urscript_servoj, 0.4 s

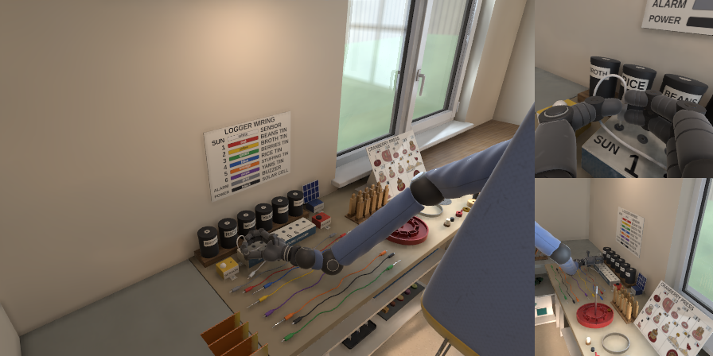R joints 51 15 -109 73 49 -24 144, 890 184 89, 86 50 -7, 50 -85 12, 2, tips 0 -14 159, 15 10 159, -15 11 160. Torso joints 908. Base. Camera -91 650 937, 76 -45 -46, -52 -85 -3
servoj([0.8887, 0.2531, -1.9080, 1.2778, 0.8469, -0.4193, 2.5116])
rq_move(252)
set_thumb([0.000, -0.014, 0.159])
set_index([0.015, 0.010, 0.159])
set_middle([-0.015, 0.011, 0.160])
set_torso([0.908])
set_base([0.000, 0.000, 0.0000])

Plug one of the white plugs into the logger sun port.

servoj([0.8841, 0.2415, -1.9191, 1.2483, 0.8530, -0.4104, 2.5287])
rq_move(255)
set_thumb([0.000, 0.002, 0.147])
set_index([0.015, -0.002, 0.151])
set_middle([-0.015, -0.003, 0.151])
set_torso([0.907])
set_base([0.000, 0.000, -0.0001])
